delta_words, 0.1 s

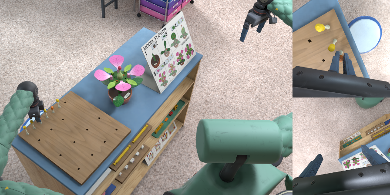R 536 864 1118, 0 100 0, -80 0 -60, 110. L -468 1233 860, 1 100 0, -27 0 96, 11. Camera 1293, 4 77 64, 100 -5 0

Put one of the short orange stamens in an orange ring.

R right 0 L up 4 near 1 close 11
